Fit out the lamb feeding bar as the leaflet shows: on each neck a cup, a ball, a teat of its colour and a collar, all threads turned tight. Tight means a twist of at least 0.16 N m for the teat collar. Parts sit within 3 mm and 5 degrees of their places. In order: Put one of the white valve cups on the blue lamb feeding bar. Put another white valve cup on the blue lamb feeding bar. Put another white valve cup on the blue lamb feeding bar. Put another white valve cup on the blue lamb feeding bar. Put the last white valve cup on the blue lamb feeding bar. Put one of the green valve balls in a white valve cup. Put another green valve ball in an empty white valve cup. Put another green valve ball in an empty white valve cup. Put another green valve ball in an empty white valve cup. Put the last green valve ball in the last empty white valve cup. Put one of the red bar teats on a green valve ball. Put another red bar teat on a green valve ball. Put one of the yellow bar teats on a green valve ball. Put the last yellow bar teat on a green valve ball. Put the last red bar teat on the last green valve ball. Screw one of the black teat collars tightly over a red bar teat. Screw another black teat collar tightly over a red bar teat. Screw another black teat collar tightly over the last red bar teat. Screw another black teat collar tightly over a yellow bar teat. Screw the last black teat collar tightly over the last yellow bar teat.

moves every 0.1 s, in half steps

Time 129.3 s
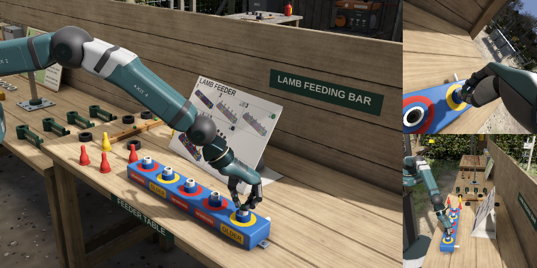C524 R529646472500600500599500483007t515533624i525555626m506556625e426548486

R506500497
hold
hold
hold
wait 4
Rt501502500i499498500m501500500
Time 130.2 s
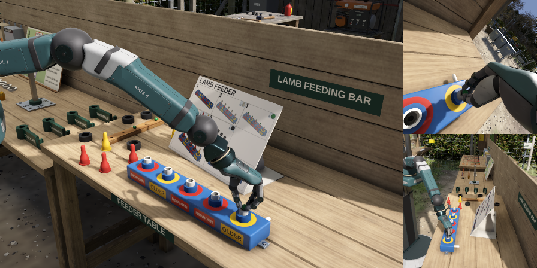C524 R530646472500600500599500483007t515533624i525555626m506556625e426549486

Rt500501500i500499500m500499500
Rt500498500i500502500m500502500
Rt500496500i500504500m500505500
Rt500495500i500505500m500506500
Rt500497500i500507500m500506500
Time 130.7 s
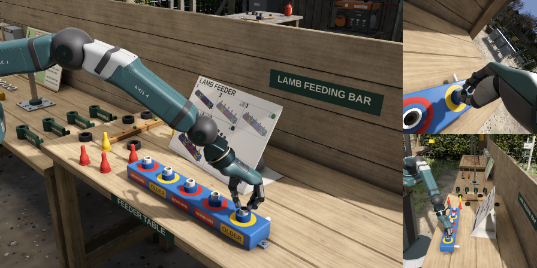C524 R530646472500600500599500483015t515529624i524559626m506560625e426549486

Rt500501500
Rt500502500
hold
Ri499500499
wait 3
R498480500t500492500i500508500m500508500
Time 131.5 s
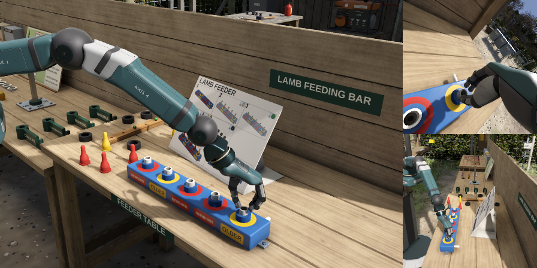C524 R530646472500600500599500483018t515530624i523564625m506563625e426549486

R497458504
R487442522500496500500
R473442544500494500500
R460452565500490500500
R450466583500488500500
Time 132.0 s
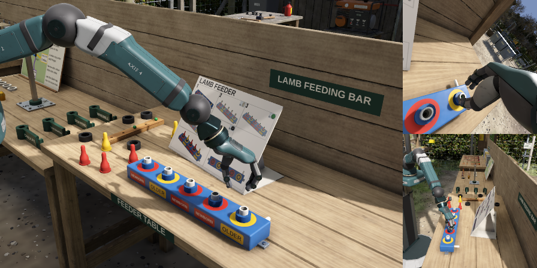C524 R526634478501600500599500486034t515522624i524572625m506571625e421533490

R445480591500486500500
R443488596500486502500
R441494596500484502500
R441498596500484500500
R441502596500484500500
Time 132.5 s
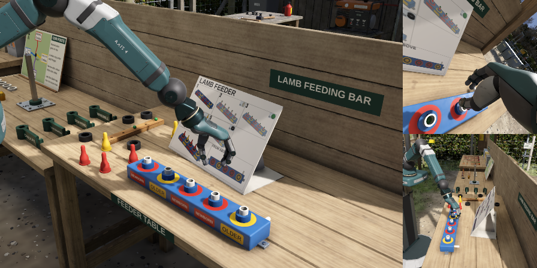C524 R509630505501600500600499502034t515522624i524572625m506571625e414519500

R443506596500484502500
R446506597500482502500
R446506599500482500500
R446506599502482500500
R448506599502482500500
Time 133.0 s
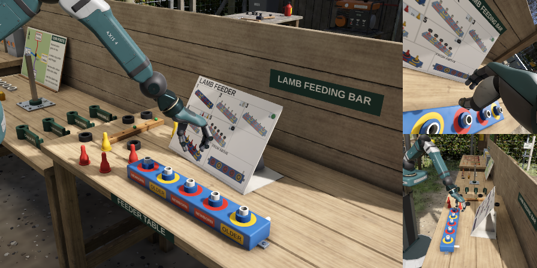C524 R495631530501600500598499518034t515522624i524572625m506571625e409513511

R450508601500480500500
R452508603500480500500
R452506605500480500500
R454504604500480500500
R456506604500478500500
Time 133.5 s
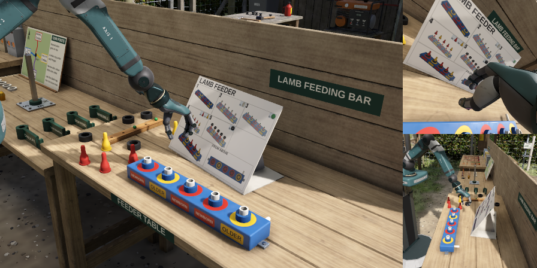C524 R482633556502600500593498536034t515522624i524572625m506571625e404512522

R459508606500480500500
R461508608502480500500
R461506608502480500500
R463506607500480500500
R465506607500480500500
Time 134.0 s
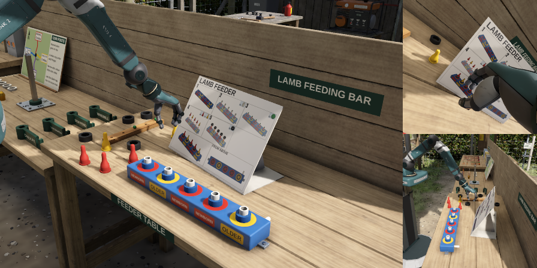C524 R472635583502600501585498553034t515522624i524572625m506571625e401515535

R467506609502480500500
R469506609502482500500
R471506608502482500500
R473506608502482500500
R475508610502484500500
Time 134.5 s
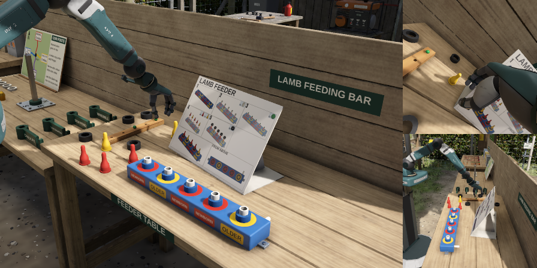C524 R465637609502600501575498566034t515522624i524572625m506571625e398522548

R475510608502484500500
R475512608502484500500
R475516608502486500500
R475520606502486500500
R477526604502486498500
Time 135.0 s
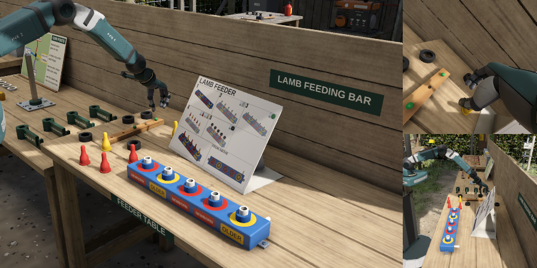C524 R458641640501600502565498576034t515522624i524572625m506571625e395537560

R478534595502488498500
R480542583502490500500
R485546560502494500500
R491546539502496500500
R496536521
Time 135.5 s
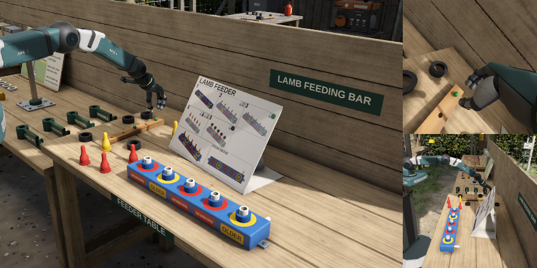C524 R454651659502600502558497581034t515522624i524572625m506571625e393560568

R499526508
hold
R500504500
hold
hold
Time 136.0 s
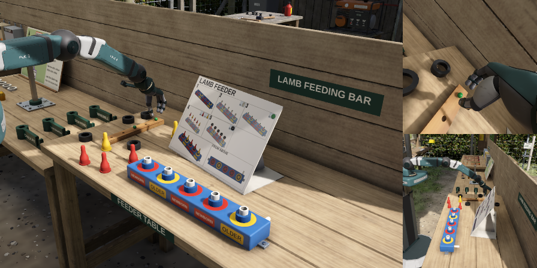C524 R454655661502600503558497581034t515522624i524572625m506571625e393564569

hold
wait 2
R500514500t500506500i500496500m500495500
R500530500
R500532500t500506500m500495500
R500522500t500505500i500496500m500495500
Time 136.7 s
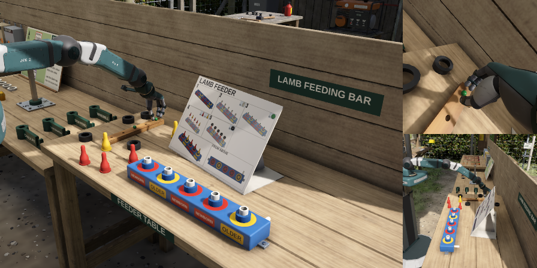C524 R454660661502600503558497581023t515528624i524568625m506566625e393569569

R500512500t500504500m500495500
Rt500504500i500496500m500495500
Rt500504500i500496500m500495500
Rt500505500i500496500m500495500
Rt500505500i500496500m500496500
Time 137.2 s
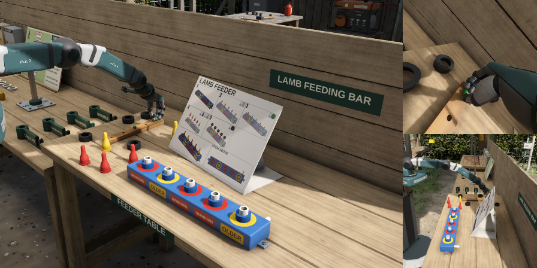C524 R454661661502600503558497581011t515534625i524562625m506558625e393570569

Rt500500499i500496500
Ri500496500
Rt500502499i500501500
Rt500505500i500501500
hold
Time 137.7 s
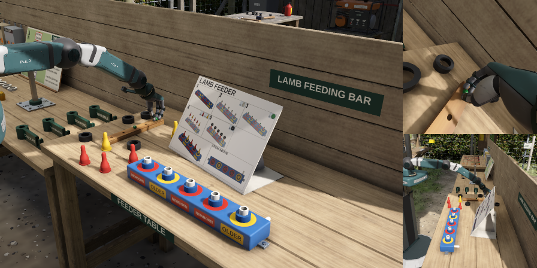C524 R454661661502600503558497581008t515535624i524560625m506557626e393570569

Rm500498499
Rt500503499
hold
hold
hold
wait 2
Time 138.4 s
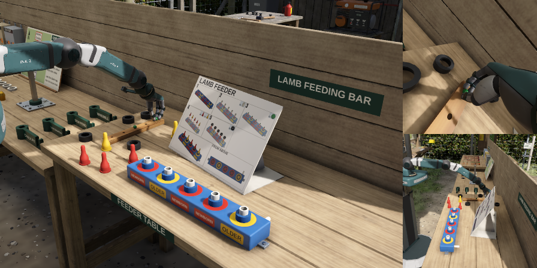C524 R454661661502600503558497581008t515536624i524560625m506557625e393570569

R500480498
R501458494
R507442473500502500500
R514438448500506500500t500501500
R519444425500508500500t500500501i500496500m500501501
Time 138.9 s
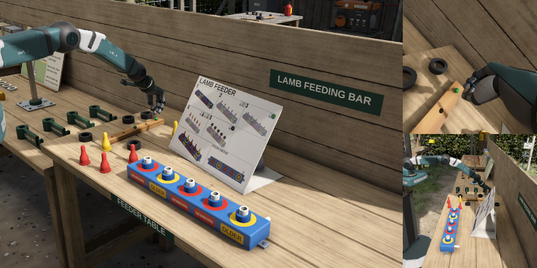C524 R454652657502600503559496581005t515538624i524560625m506556625e394554567

R513468444498506500500t500501500i500499500m500500501
Rt500499500i500499500m500501500
Ri500498500
R500500502500500500500t500496500i500501500m500503500
R499494504t500485500i500513500m500515500
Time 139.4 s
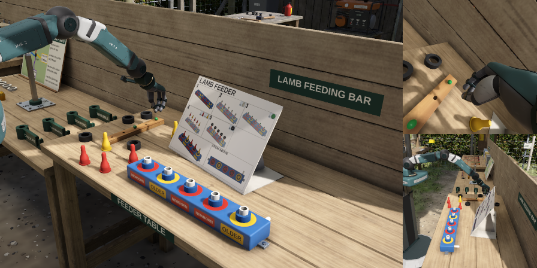C524 R457647648502600503562496579005t515537624i524557625m506557625e395546564

R496488513500498500500t500485500i500514500
R492502531500496500500m500511500
R490520548500494500500
R490534550500494500500
R489538542500496500500
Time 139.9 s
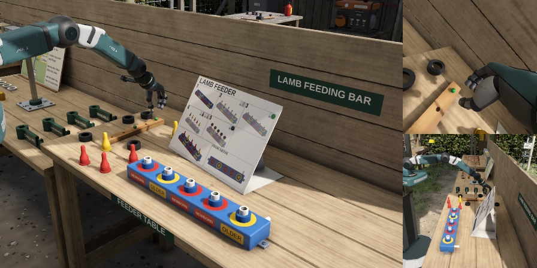C524 R455649657502600503559497581034t515522624i524571625m506572625e394555567

R491534527
R496526515500498500500
R499516506
hold
hold
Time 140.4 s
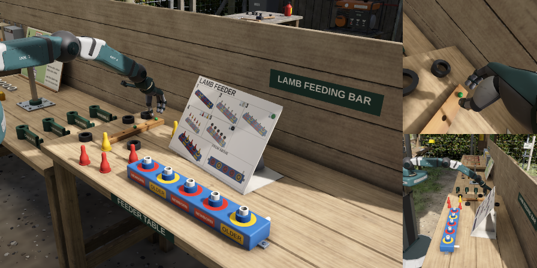C524 R454655661502600502558497582034t515522624i524571625m506572625e393565569

hold
hold
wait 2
R502514500t500504500i500495500m500495500
R502528502
R502532500t500504500i500495500m500495500
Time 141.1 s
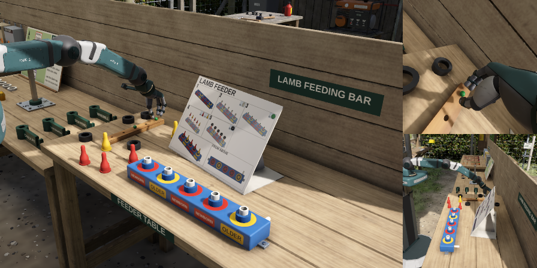C524 R454658661502600502558497582028t515525624i524568626m506568625e393568569

R500522500t500504500i500495500m500495500
R500512500i500495500m500495500
Rt500503500i500494500m500495500
Rt500503500i500494500m500495500
Rt500504500i500494500m500495500
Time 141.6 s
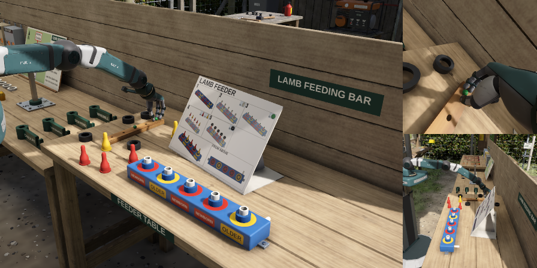C524 R454661661502600502558497582016t515529624i524560626m506561625e393572569

Rt500504500m500495500
Rt500504500m500497500
Rt500504500
Rt500502499i500498499
Ri499497499m500499499
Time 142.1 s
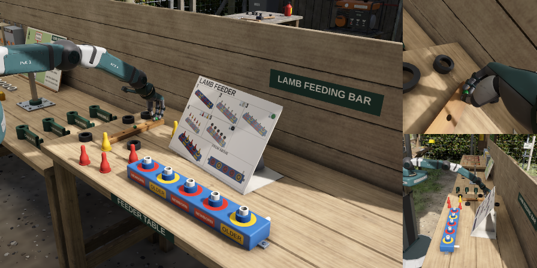C524 R454661661502600502558497582009t515533624i524556626m506557626e393572569

Rt500502499i499496499m500497499
hold
Rt500503500m500498500
hold
hold
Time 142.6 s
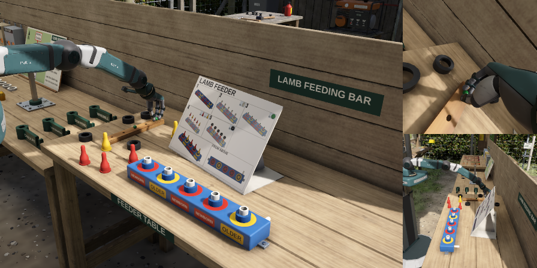C524 R454661661502600502558497582008t515532625i524555625m507555625e393572569

hold
hold
hold
R500480498
R501458494
R507440473500504500500
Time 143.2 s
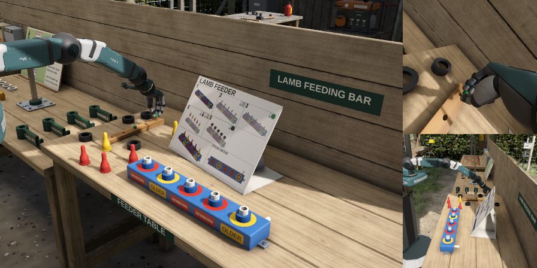C524 R454656660502600502558497582008t515532625i524555625m507555625e393567569

R513438446500506500500
R520444421500510500500i500499500
R523456407500512500500
R524466398500514500500
R525474396498514500500
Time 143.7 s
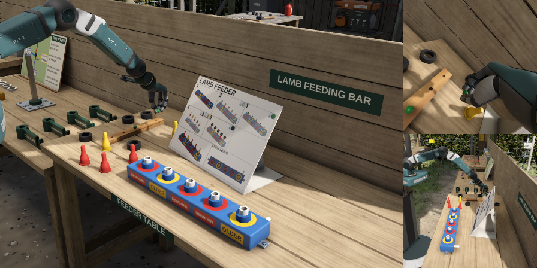C524 R459643638503600503566496575008t515532625i524555626m507555626e396539561

R527482392498514502500
R529486392498514502500
R529488392498516500500
R529490392498516500500
R529490392498516500500
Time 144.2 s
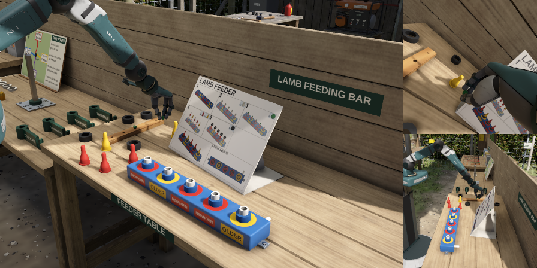C524 R466640610503600502576496565008t515532625i524555626m507555626e399525548

R531490391500518500500
R533490391500520500500
R533490391498520500500
R535490391498518500500
R535492391498520500500
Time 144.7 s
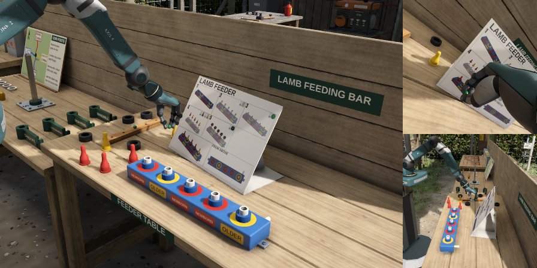C524 R475637581503600502586496551008t515532625i524555626m507555626e402517536

R537492393498520500500
R537490395500520500500
R537490393500520500500
R539490392498520500500
R541488392498522500500
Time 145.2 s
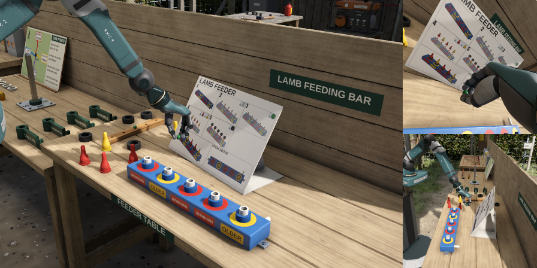C524 R485634554503600501594497534008t515532625i524555626m507555626e406514523

R541490394500522500500
R541490394500520500500
R543490394498520500500
R545492394500520500500
R543494394500520500500
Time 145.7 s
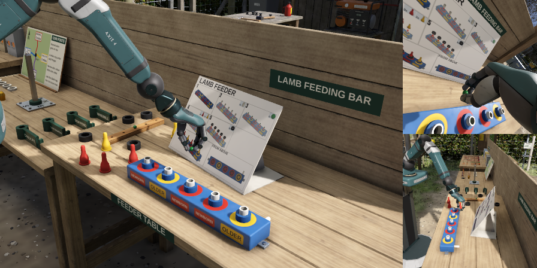C524 R496632527503600501599497515008t515532625i524555626m507555626e409513511

R543496394500520500500
R544498396500518500500
R544504396500518500500
R542512396500518500500
R539524405500516498500
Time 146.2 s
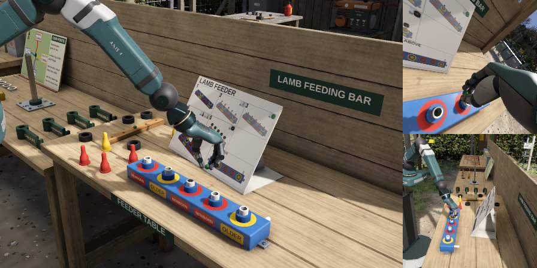C524 R507633500503600500600497498008t515532625i524555626m507555626e414519499

R534536419498512498500
R523546445498508498500
R510550470
R503542488500502500500
R500528496
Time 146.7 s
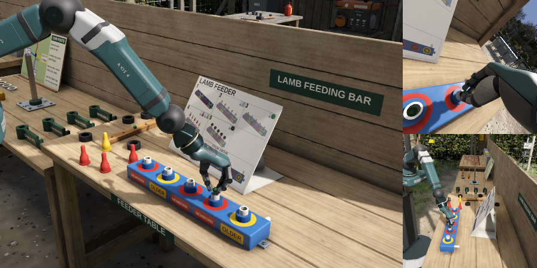C524 R512644490503600500600497492008t515532625i524555626m507555626e420529493

R500514498
hold
hold
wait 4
Rt500502500i500499500m500499500
Rt500501500i500499500m500499500
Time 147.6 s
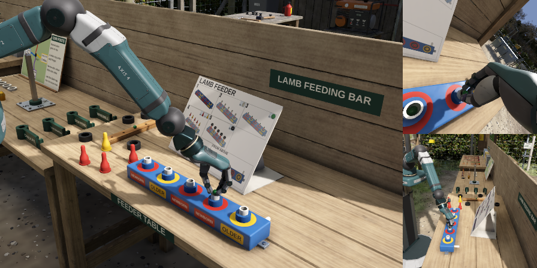C524 R512646490503600500600497492009t515532625i524555626m507556626e420530493

Rt500498500i500502500m500502500
Rt500496500i500505500m500505500
Rt500494499i501512500m500509499
Rt500497500i500508500
Rt500501500i500504500m500504500
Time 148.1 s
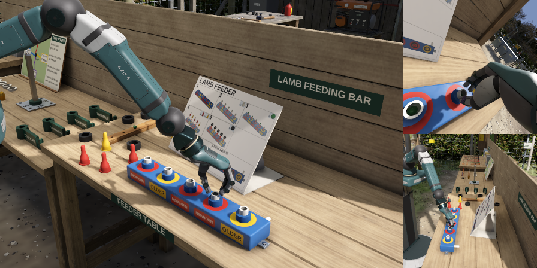C524 R512646490503600500600497492022t515527625i524565626m507564625e420530493

hold
Ri500499499
hold
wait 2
R500480502t500495500i500506501m500505500
R497458506t500493500i500508501m500507500
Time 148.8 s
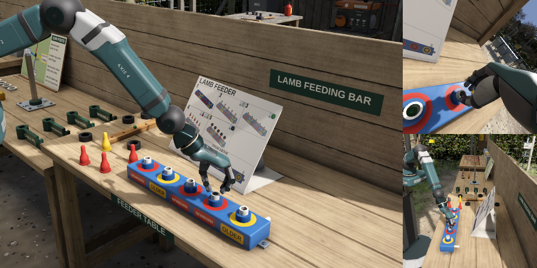C524 R512643490503600500600497492025t515527625i524567626m507567625e420529493

R485448528500496500500i500507500
R472450554500492500500
R459462578500486500500
R451474593500484500500
R448486599500482502500
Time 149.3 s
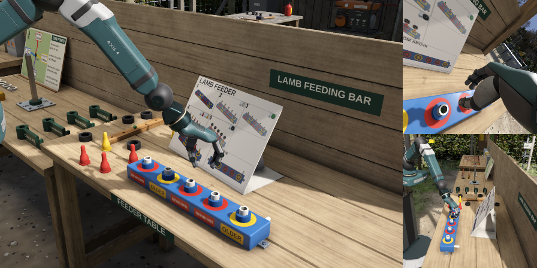C524 R502633508504600500600496503034t515522625i524572625m507571626e413517500

R448494603500480502500
R448500605500480502500
R448504603500480502500
R446506603500480502500
R446508605500480502500
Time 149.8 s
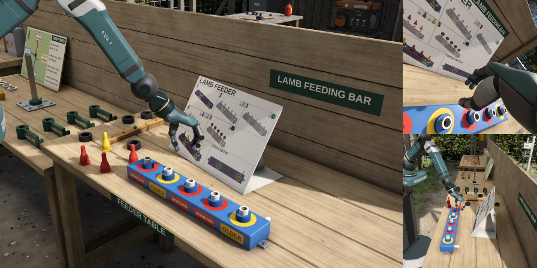C524 R488633534502600500598498522034t515522625i524572625m507571626e407512512

R447508607500478500500
R446508605500478500500
R446508605500478502500
R446508605500478502500
R446510603500478502500
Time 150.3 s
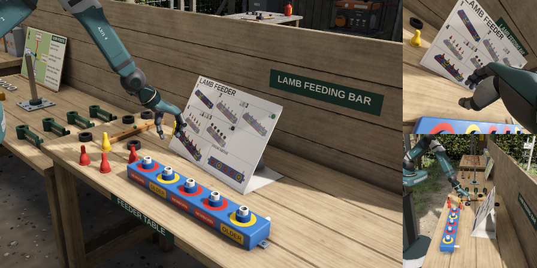C524 R474635561502600500591498541034t515522625i524572625m507571626e403511524

R446508605500478502500
R445508606500478502500
R445508606500478500500
R446508605500478500500
R446508605500478500500
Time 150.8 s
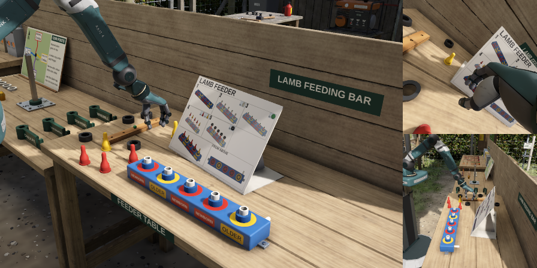C524 R460638588501600500581499559034t515522625i524572625m507571626e398513537

R444510604500478500500
R444510604500480502500
R444512604500480502500
R444514604502480500500
R446518601502480500500
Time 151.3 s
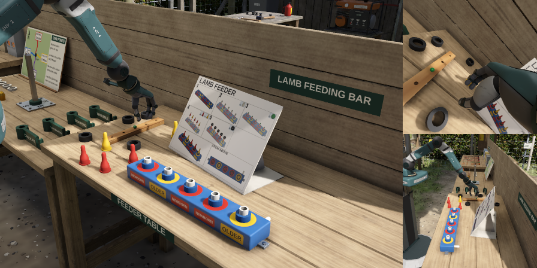C524 R446641615500600500568500574034t515522625i524572625m507571626e392519550

R446522599500482500500
R449530593500482500500
R454536584500484500500
R464540565500490500500
R475542545502494500500
